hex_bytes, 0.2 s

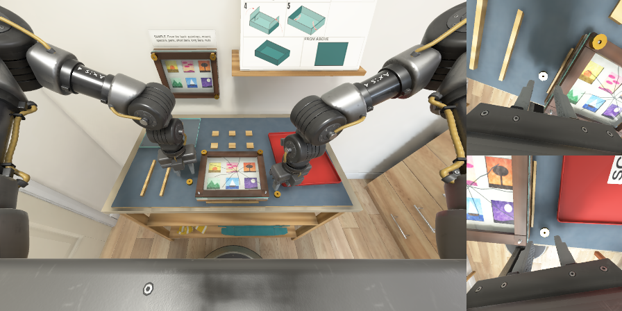R 172 499 253, -1 100 1, 94 0 33, 40. L -179 498 306, 0 100 1, 98 -1 22, 40. Base. Head 0 53. Camera 597, 0 79 61, 100 0 0

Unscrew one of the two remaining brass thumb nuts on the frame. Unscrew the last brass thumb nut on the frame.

8E77F47A07FF7F3CE2A258878567AA7FB7FFCA0A26800800800800800
